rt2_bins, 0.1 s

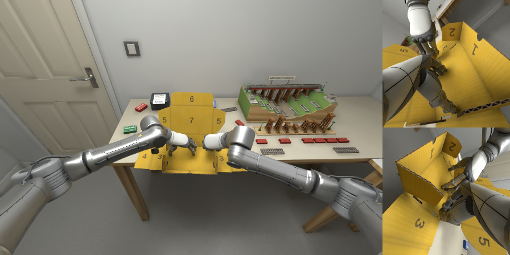R 651 -117 895, 54 -17 -83, 21 97 -6, 0, tips 17 41 134, 25 55 135, 7 56 135, -11 56 132. L 641 31 867, 16 -1 -99, -13 99 -3, 94, tips 10 4 134, 26 -106 135, 7 -105 135, -11 -107 132. Base. Camera 137 -2 1480, 75 -2 -66, -2 -100 0

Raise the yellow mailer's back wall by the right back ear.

0 127 128 125 130 139 127 255 128 128 128 128 128 128 128 128 128 128 128 127 128 128 128 128 128 128 32 128 128 128 128 128 128 128 128 128 128 128 128 128 128 128
